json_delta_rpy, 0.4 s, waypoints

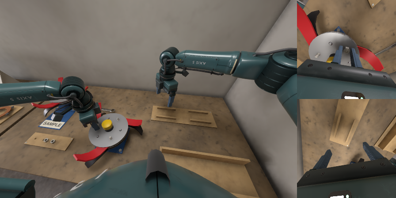R 511 -51 166, 0 0 -100, -87 -49 0, 98. L 360 260 119, 0 1 -100, 85 53 1, 25. Base. Camera 112 5 527, 73 4 -68, 6 -100 0

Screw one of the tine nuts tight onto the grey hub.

{"right": {"position": {"x": 0.1, "y": 0.0, "z": 0.0}}, "left": {"position": {"x": 0.4, "y": 0.6, "z": 0.3}, "rotation": {"roll": -0.2, "pitch": -0.4, "yaw": 54.0}}}
